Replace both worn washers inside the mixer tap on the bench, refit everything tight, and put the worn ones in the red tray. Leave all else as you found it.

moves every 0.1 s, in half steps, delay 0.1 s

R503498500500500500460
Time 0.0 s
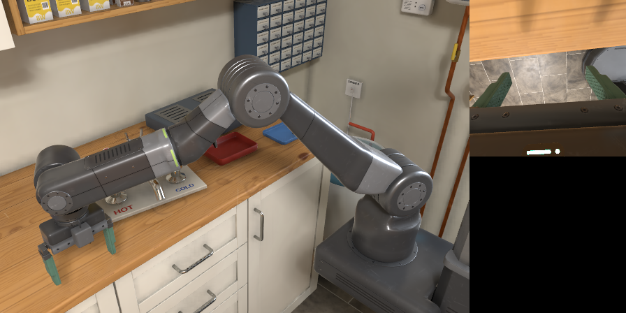C531 R421660406500600500573500569110e507569418

R503486500500502500460
R501466502500504500460
R501436504500504500500
R503410510500506500500
R502392519500506500460
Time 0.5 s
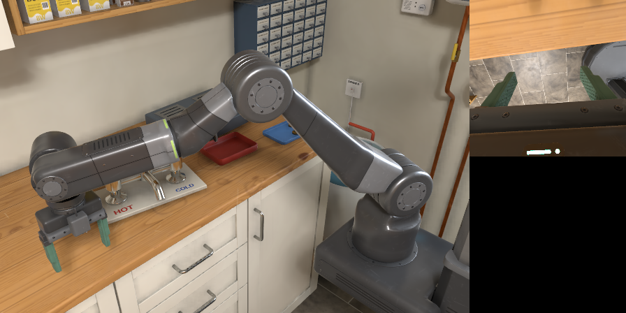C531 R421650406500600500574500567083e509567418

R500390530500506500467
R500396546500504500500
R499406561500504500500
R497420578500506500500
R498436592500506500500
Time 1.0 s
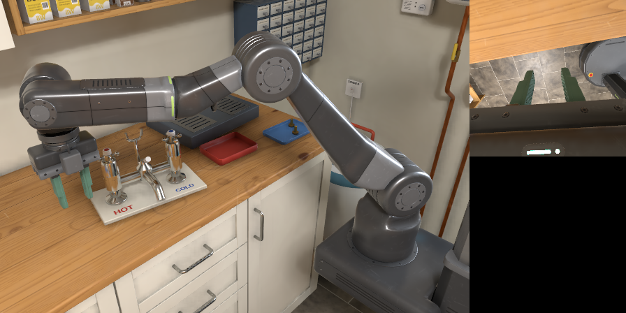C531 R420623418500600500578500563039e513560424

R496454604500506500500
R496472609500506500500
R495488612500506500500
R495496615500506500500
R496500614
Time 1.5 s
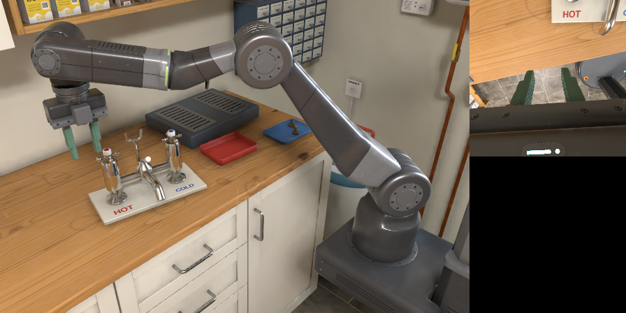C531 R419615446500600499581500559039e512559437

R496502614502504499500
R497502611503506500500
R497504608501506502500
R498502590500506500500
R499504564500506500500
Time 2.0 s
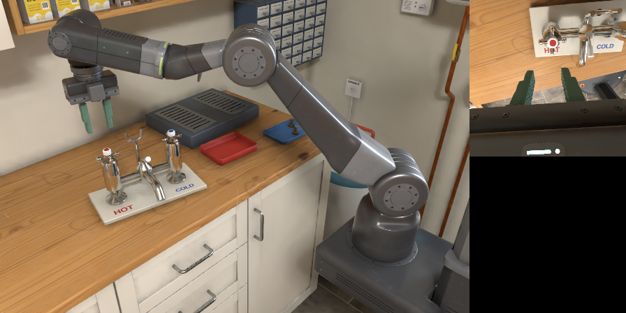C531 R417616476500600500584500555039e507564451

R500504533
R503500513
R504498502
hold
hold
R502508499
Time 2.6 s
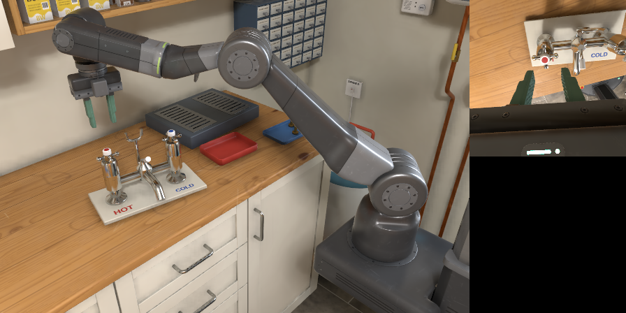C531 R417617483500600500585500553039e505567455

R500522497
R501542494
R501558494500498500500
R501562494
R502558496
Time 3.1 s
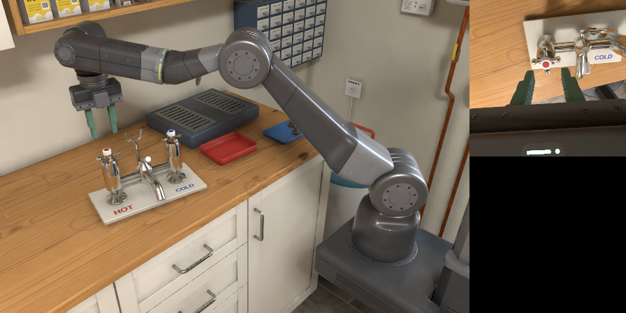C531 R416625482500600500585500553039e505567455

R503544498
R504530499
R503516500
hold
hold
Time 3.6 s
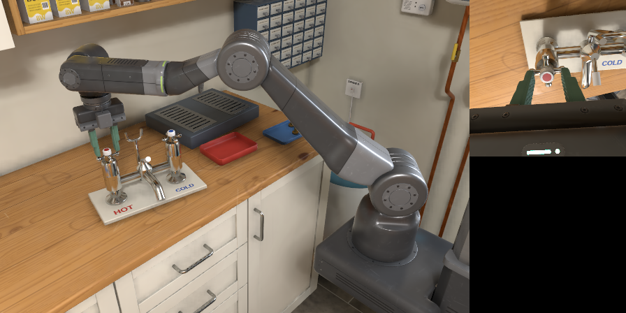C531 R416637481500600500584500554039e505568455

R504498499500500500461
hold
hold
hold
hold
hold
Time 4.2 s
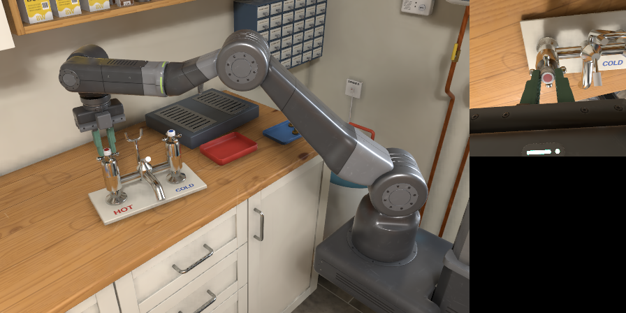C531 R416637481500600500584500554020e504568454

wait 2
R503486500
R504474499
R504460495
R502466483
R498482458
R496498430
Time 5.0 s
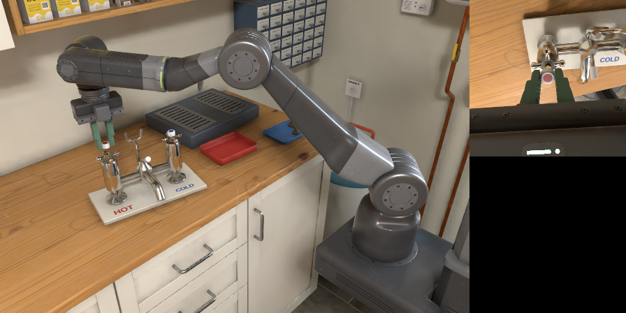C531 R416631480500600500584500554020e505567454

R496522410
R497542404
R497566414
R498582428
R499596450
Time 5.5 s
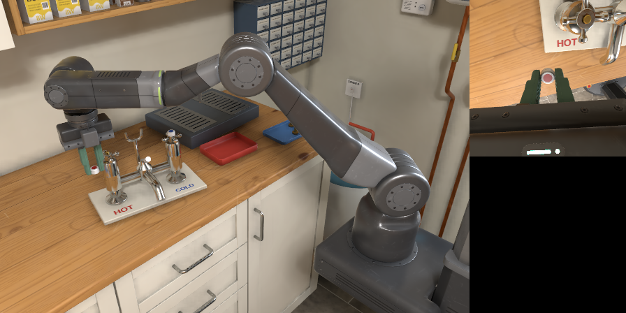C531 R414639458501600500584499554020e505567443

R500602464
R500606477
R502600486
R504582492
R503558498
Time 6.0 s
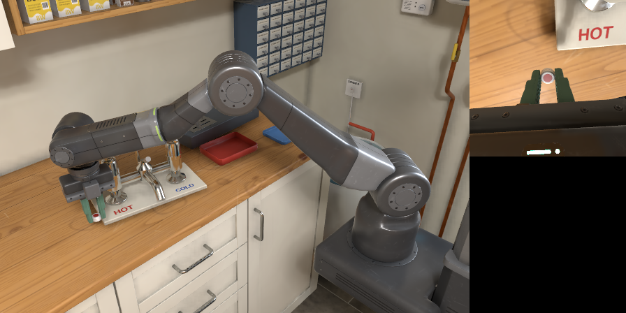C531 R413667449501600500584499554020e499574438

R503536500
R503520500
R503510500
hold
hold
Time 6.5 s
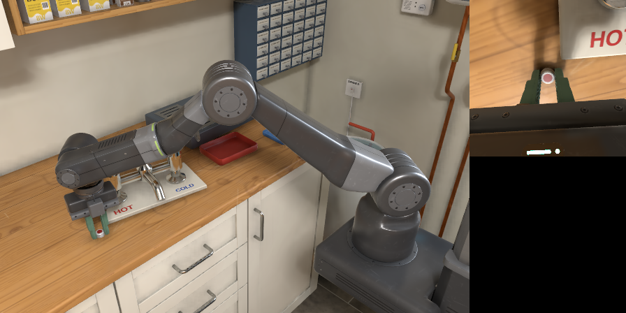C531 R413676448500600500584500554020e497578438

R503500500500500500519
hold
hold
hold
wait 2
R503486500
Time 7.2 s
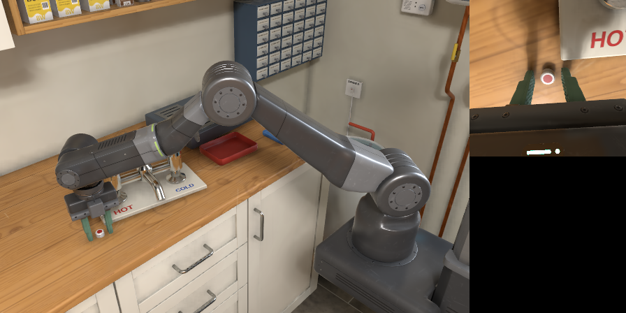C531 R413677448501600500584500554039e497578438

R502466499
R503438500501500502538
R504412505
R504394515
R505390526
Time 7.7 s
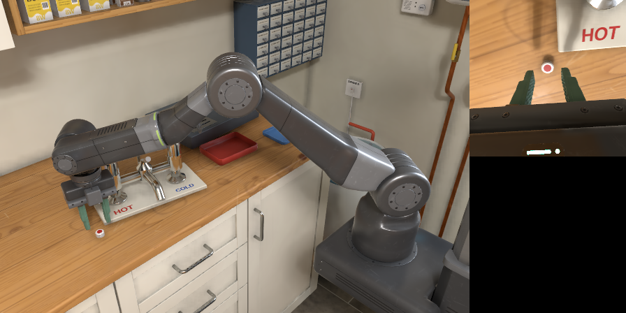C531 R413665449500600500584500554047e500573438

R506394541
R507400555
R506410571
R508422582
R510440588
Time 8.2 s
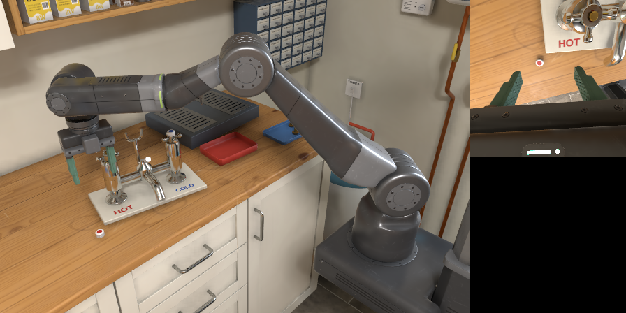C531 R414638461500600500584500554077e505566445

R510456588
R508478570
R507506542
R503516518
R503508508500500500500
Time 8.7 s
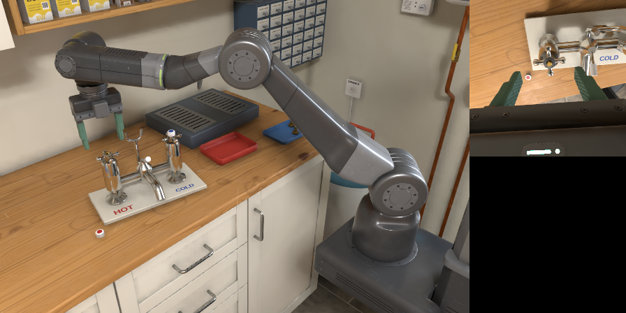C531 R416630480500600500584500554077e505567454

R504500502
R504498499
hold
hold
hold
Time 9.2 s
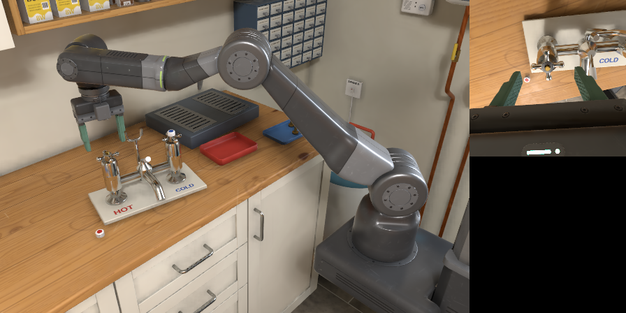C531 R416631481500600500584500554077e505567454

R504496499
hold
R504496499
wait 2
R503510500
R503524500
R503534500
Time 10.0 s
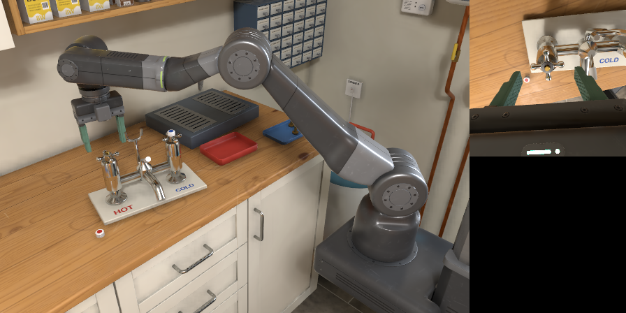C531 R416632481500600500584500554077e505567454

R504536502
R503530500
R503520500
R504508499
R504502499
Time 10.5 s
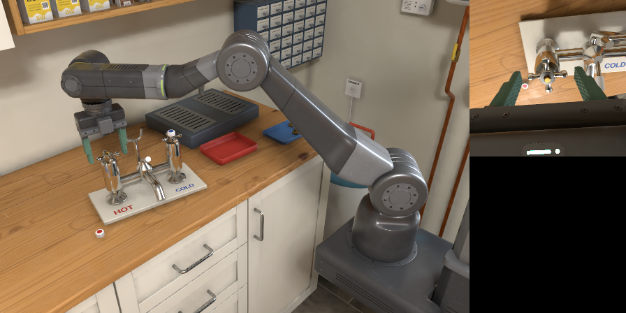C531 R416640481500600500584500554077e504568454

hold
R503498500500500500460
R503498500500500500460
R503496500500500500460
hold
R503498500500500500460
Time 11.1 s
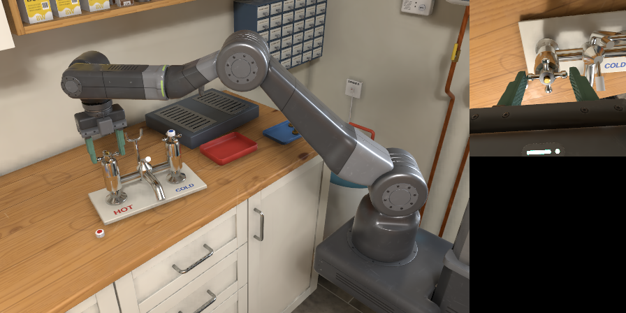C531 R416640481500600500584500554059e504568454

R504498499500500500490
R504498499500500500490
R504498499500500500490
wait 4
R503482500
R503466500
R504454499
R505454496
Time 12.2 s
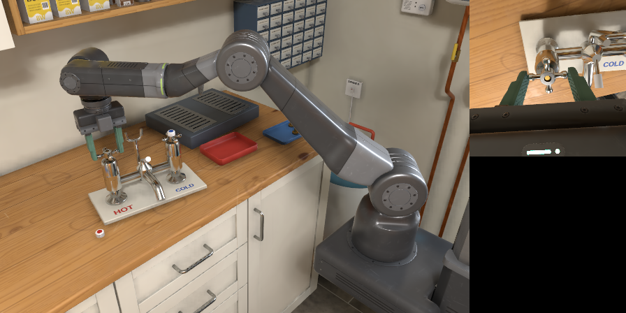C531 R416637481500600500584500554058e504568454

R504466479
R504484456
R505510428
R506532410
R507546404
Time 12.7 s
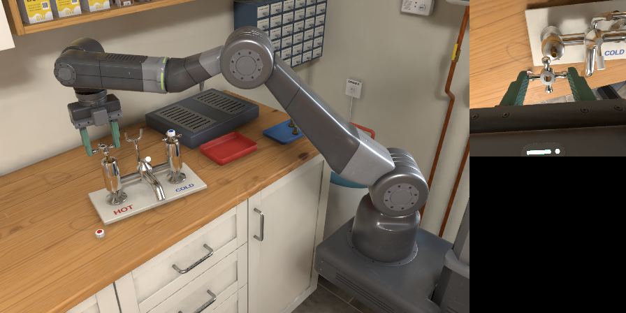C531 R417632472500600500584500554058e506565450

R505554405
R505560408
R506566412
R506572420
R507578427
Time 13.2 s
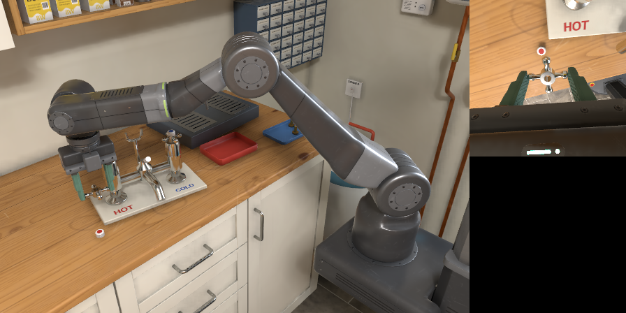C531 R417648447501600500584499554058e506565438

R505588441
R504590456
R505576476
R503554490
R503534498
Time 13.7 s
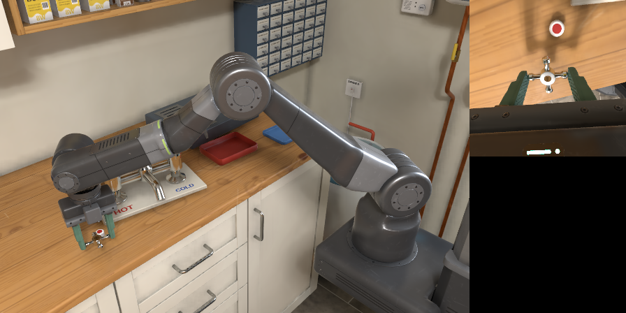C531 R417670433501600500584499554058e502572430

R504522499
hold
hold
hold
R501498502500500500519
hold
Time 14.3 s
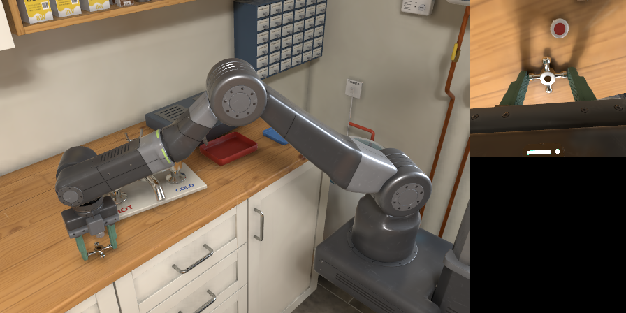C531 R418676433500600500584500554058e500574430

hold
hold
hold
hold
R503488500
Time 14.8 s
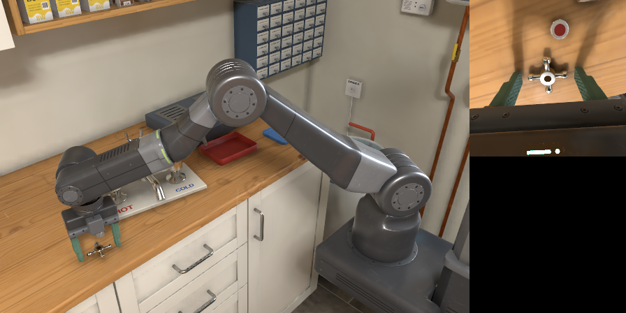C531 R418676433500600500584500554077e500575430

R503468500
R501446512500500500485
R503426533
R501418557
R500418576
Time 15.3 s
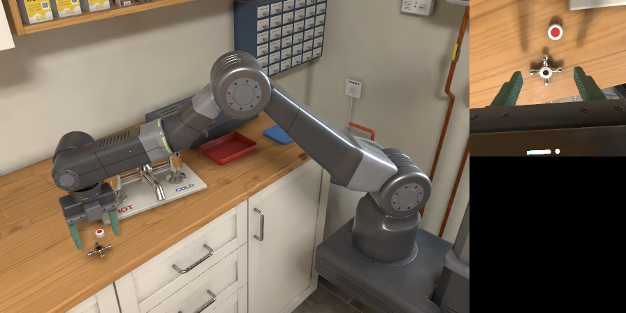C531 R418666436501600500584499554065e503570432

R500426586
R498428590
R499432591
R499434594
R499436591
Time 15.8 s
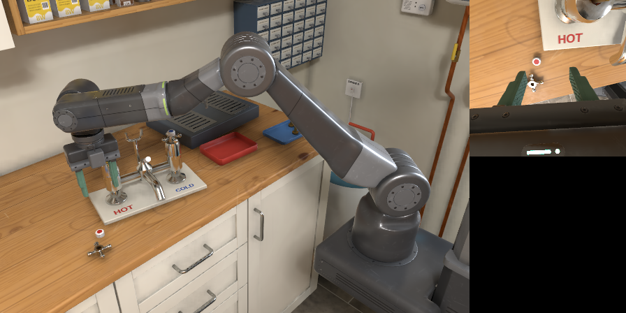C531 R417646459501600500584500554062e506565444

R500440588
R500454576501500502500
R501472554
R503486530
R503494513500500500500
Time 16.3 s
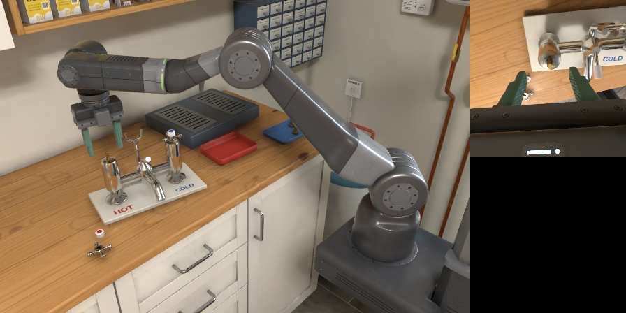C531 R416633480500600500584500554062e505566454

R502498503
hold
hold
R503518498
R502538499
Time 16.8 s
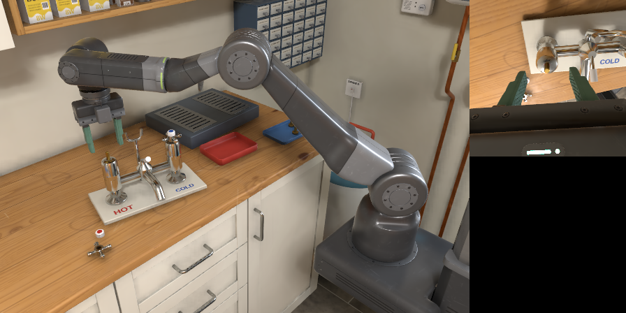C531 R416633481500600500584500554062e505567454

R502556499
R503560500
R504548499
R504532499
R503514500
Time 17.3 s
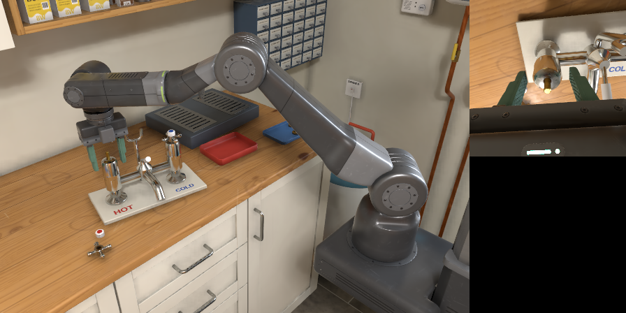C531 R416647481500600500584500554062e503569454

R503504500
R503498500
R503498500500500500460
R503496500500500500460
R503498500500500500460
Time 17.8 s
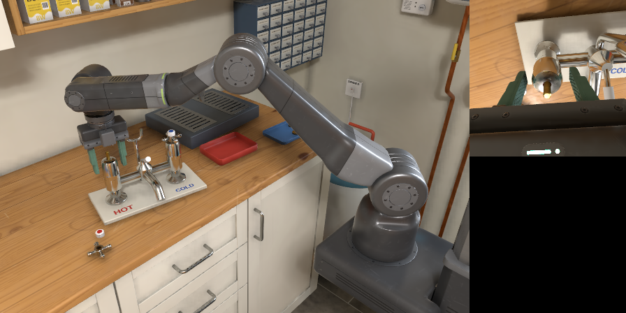C531 R416648481500600500584500554062e503569455

R503496500500500500460
R503498500500500500460
R503498500500500500490
R504498499500500500490
R504498499500500500490
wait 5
R503478500
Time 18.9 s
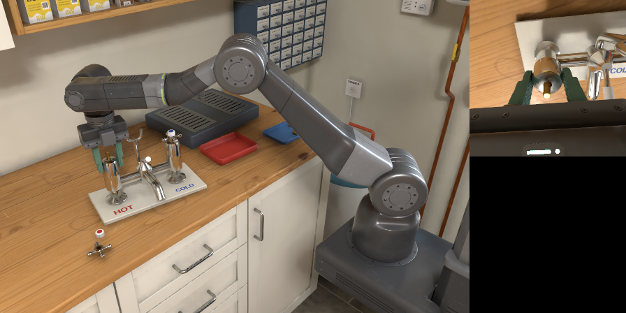C531 R416648481501600500584500554042e503570455

R502458499
R503438500
R503432500
R503428500
R505434496
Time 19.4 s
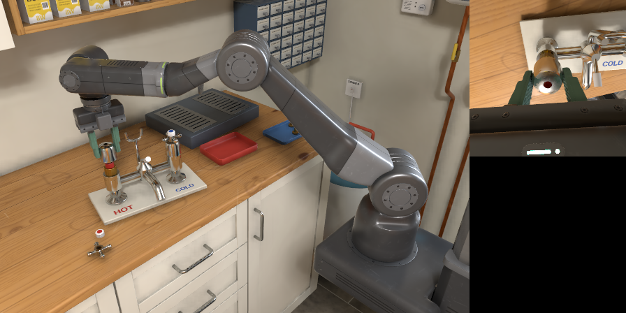C531 R416635481501600500584500554042e504568454

R512454483
R522482466
R533516444
R540544431
R541566428
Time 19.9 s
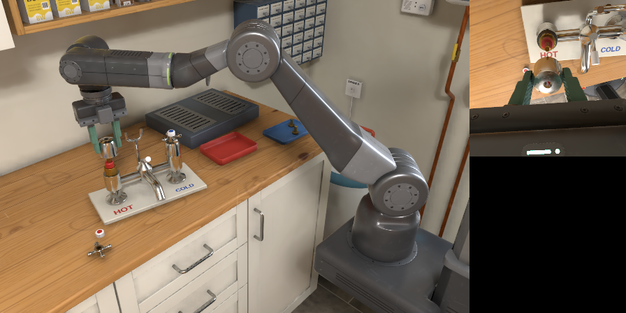C531 R421631472501600500584499554042e509562451

R537580436
R529592450
R524598462
R518602474
R512598483
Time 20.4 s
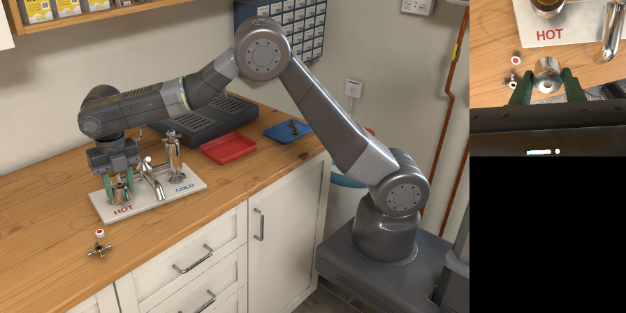C531 R428655458501600500584499554042e512559444

R507580492
R503558498
R504536499
R504520499
R503508500
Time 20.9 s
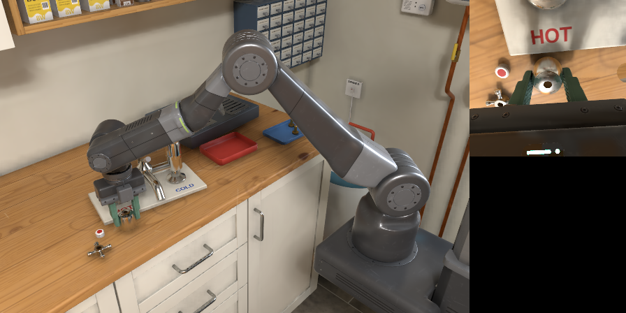C531 R429673456501600500584499554042e506565442

hold
hold
R502500499500500500520
hold
hold
R503500500
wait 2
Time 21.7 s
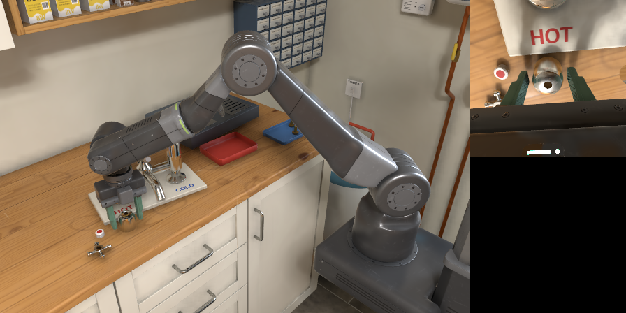C531 R429674456501600500584499554063e506565442

R503488500501508502500
R503474500501524502500
R502456499500536500500
R503440500500540500500
R501424504500540500485
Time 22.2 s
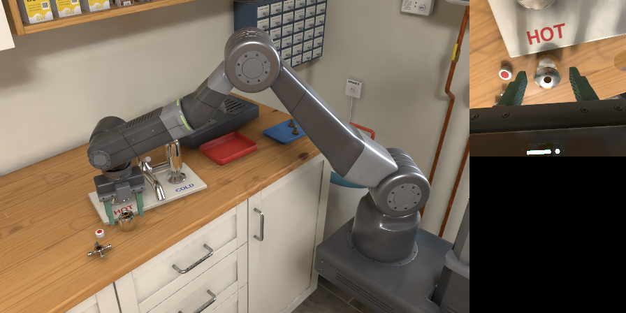C531 R429669456500600500592500540062e508563442

R497412510498538501500
R492410519500538500500
R488410530500540500500
R482416539500540500500
R477422548500538500500
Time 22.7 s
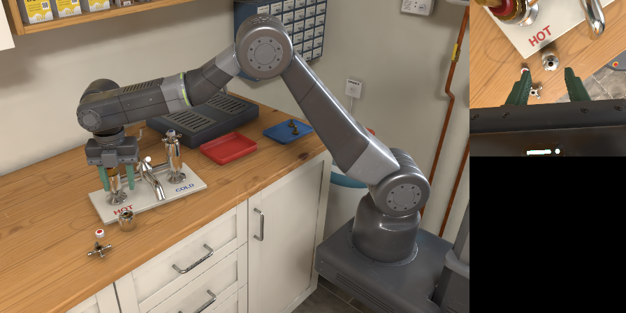C531 R427647460500600500600500504047e513557444

R473432556500538500500
R470440563500540500500
R471454560500540500500
R475472552500538500500
R482492539500538500500
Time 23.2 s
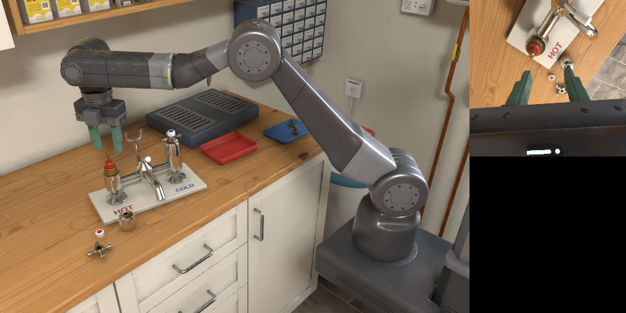C531 R419630475500600500595500468047e509563451

R491510522500540500500
R497514510501530502500
R502508503501514502500
hold
hold
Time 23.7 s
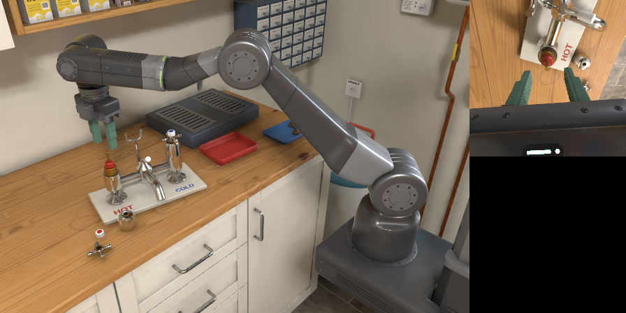C531 R416631481500600500582500443047e505567454

hold
R502514499
R502532499
R503550500
R503556500
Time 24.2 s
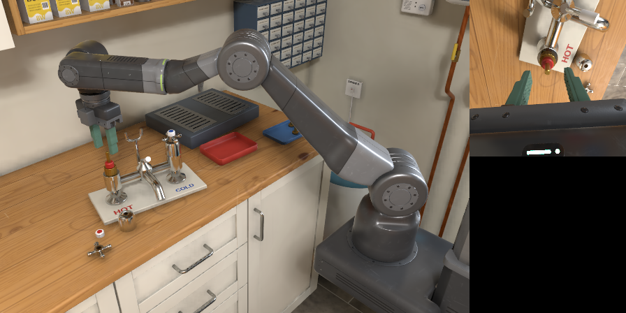C531 R416636481500600500582500443047e505567454

R504558499
R504554499
R504540499
R503526500
R503512500
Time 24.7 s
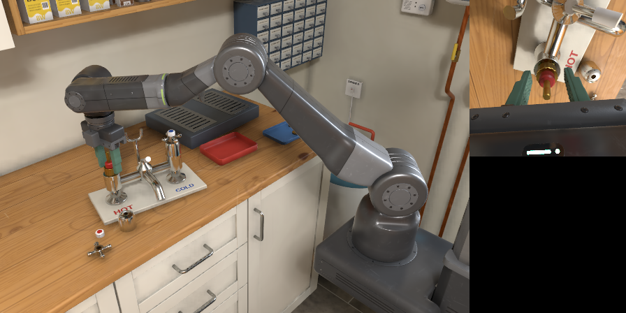C531 R416649481500600500582500443047e503569455

hold
hold
R503496500500500500460
R503496500500500500460
R503498500500500500460
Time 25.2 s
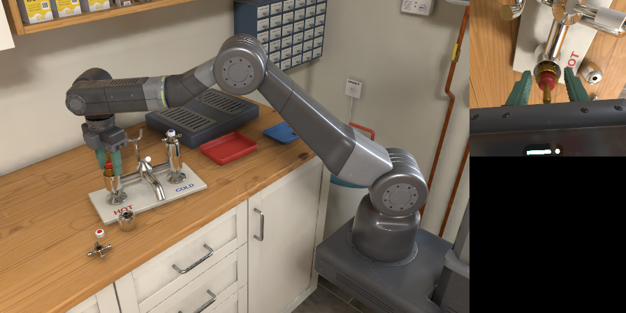C531 R416651481500600500582500443047e503570455

hold
R503498498500500500471
hold
hold
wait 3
R504498499500474500500
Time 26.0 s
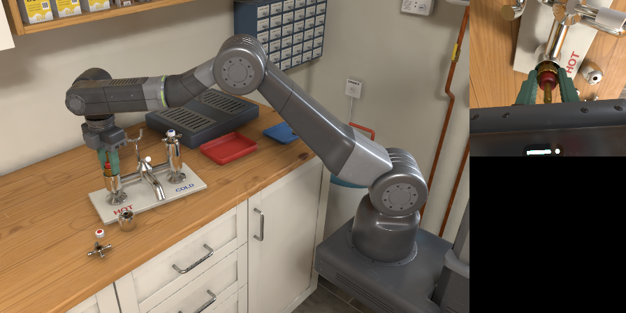C531 R416651481500600500582500443029e503570455

R504498499500446500500
R504498499500418500500
R504498499500398500500
R503498498500390500500
R503498498500390500500
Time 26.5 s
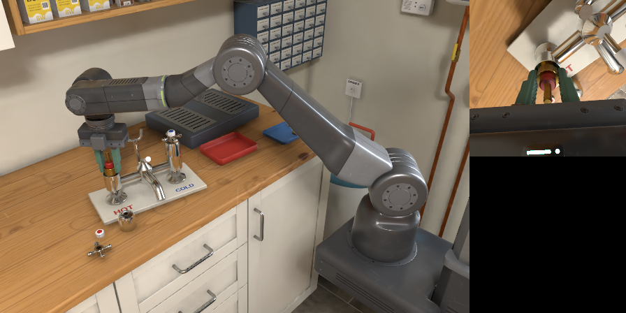C531 R416651481500600500600500504029e503570455

R503498498500390500500
R504498499500388500500
R504498499500388500500
R504498499500390500500
R504498499500390500500
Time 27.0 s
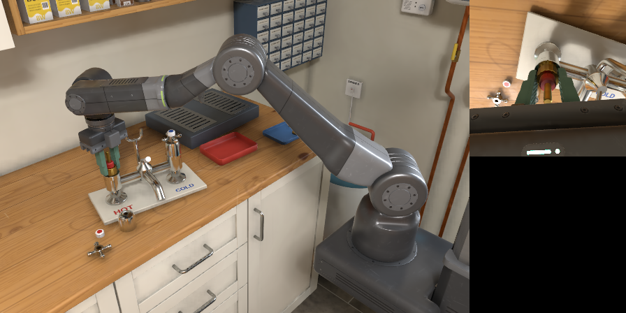C531 R416650481500600500550500587029e503570455

R504498499500390500500
R504498499500390500500
R504498499500388500500
R504498499500388500500
R504500499500390500500
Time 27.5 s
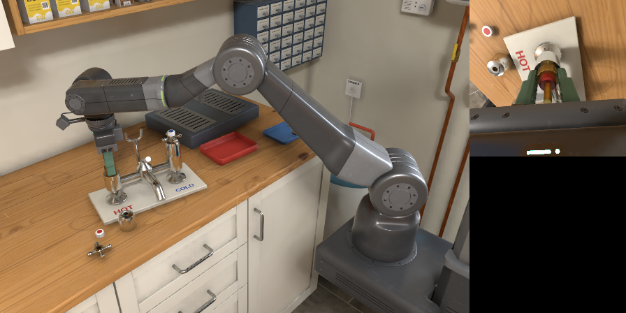C531 R416650481500600500453500588029e503570455

R504500499500390500500
R504500499500390500500
R504500499500390500500
R504500499500390500500
R504500499500390500500
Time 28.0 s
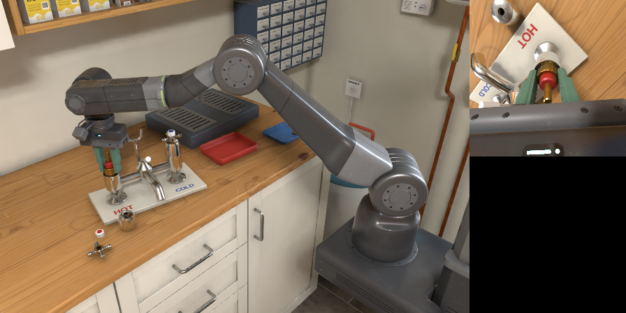C531 R416650481500600500400500507029e503570455

R504500499500390500500
R504500499500390500500
R503500500500392500500
R503500500500408500500
R503500500500432500500
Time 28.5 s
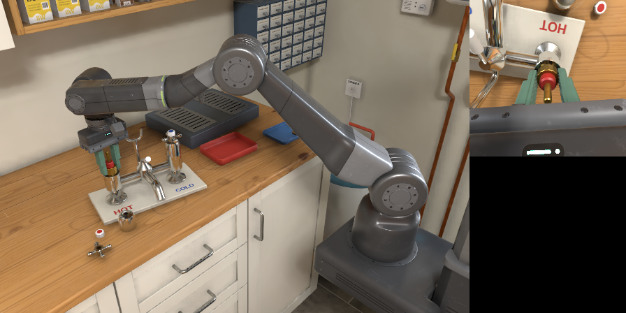C531 R416650481500600500440500420029e503570455

R503500500500462500500
hold
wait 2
R504500499500500500514
hold
hold
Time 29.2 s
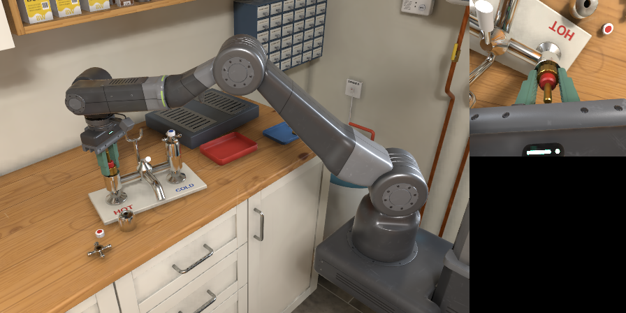C531 R416650481500600500461500408029e503570455

hold
hold
hold
R503498500500514500500
R503498500500540500500
R503498500500568500500
